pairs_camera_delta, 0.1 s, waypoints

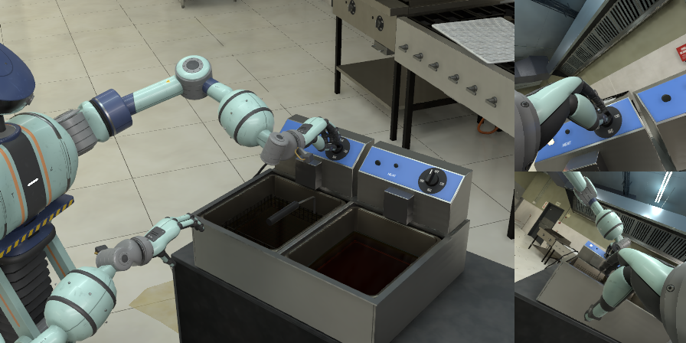R -178 171 1763, 45 40 80, 47 -87 16, 88, tips 15 -5 124, 21 98 126, 4 98 126, -13 98 122. L 200 -73 1962, 57 39 72, -35 91 -21, 3, tips 17 -39 123, 23 -59 125, 4 -55 126, -13 -51 121. Camera 1153, -3 -88 -48

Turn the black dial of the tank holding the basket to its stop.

R: position x=+1 y=+0 z=+0 rotation rx=+0.0 ry=+0.2 rz=+0.1 grip=-1 thumb thumb_x=+0 thumb_y=+0 thumb_z=+0 index index_x=+0 index_y=-2 index_z=+0 middle middle_x=+0 middle_y=+0 middle_z=+0 ring ring_x=+0 ring_y=+0 ring_z=+0 | L: position x=+1 y=+1 z=+0 rotation rx=-0.7 ry=-0.1 rz=-0.5 grip=-3 thumb thumb_x=-1 thumb_y=+0 thumb_z=+0 index index_x=-2 index_y=-1 index_z=+0 middle middle_x=+1 middle_y=-1 middle_z=+0 ring ring_x=+0 ring_y=-1 ring_z=+0
